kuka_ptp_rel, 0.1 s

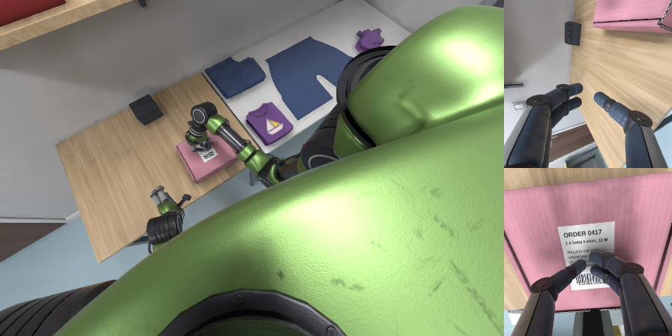R joints -16 8 100 38 -93 114, 496 -32 877, 0 -1 -100, -2 -100 1, 4, tips 0 -11 146, 12 10 147, -12 10 146. L joints -21 -40 145 -11 -84 28, 365 197 971, 88 12 -45, -45 -7 -89, 16, tips 0 17 145, 12 -16 146, -12 -16 146. Torso joints 652. Base. Camera 75 -28 1629, 26 -18 -95, -56 -83 0

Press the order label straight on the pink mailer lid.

R: PTP_REL {A1 -0.05, A2 -0.17, A3 0.53, A4 0.00, A5 -0.26, A6 0.26}
R: GRIP(4.0)
